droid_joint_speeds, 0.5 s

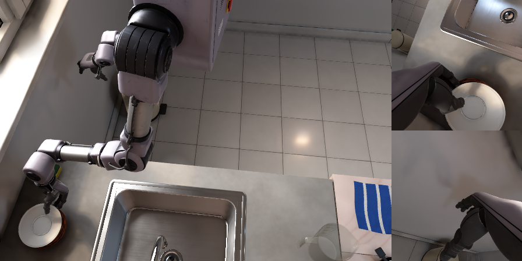R joints 7 -3 67 155 34 -162, 510 -168 919, 7 -16 -98, 99 -10 9, 96, tips 15 -12 123, 26 105 124, 5 106 125, -16 106 122, -40 102 103. L joints 3 13 74 5 -74 -112, 387 454 946, 24 67 -70, 25 66 71, 20, tips 15 -30 124, 22 -65 126, 5 -66 125, -11 -40 66, -27 -38 59. Torso joints 757. Base. Camera -192 678 2104, 13 -49 -86, -97 -26 0

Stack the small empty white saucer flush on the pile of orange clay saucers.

[0.00, 0.00, 0.00, 0.00, 0.00, 0.00, 0.00, 0.000, 0.000, 0.000, 0.000, 0.000, 0.000, 0.000, 0.000, 0.000, 0.000, 0.000, 0.000, 0.000, 0.000, 0.000, -0.05, -0.06, 0.08, -0.06, -0.03, 0.03, 0.75, 0.000, 0.003, 0.000, -0.001, -0.001, -0.001, 0.000, -0.002, 0.001, 0.000, 0.000, 0.000, 0.000, 0.000, 0.000, 0.000, 0.000, 0.000, 0.000]
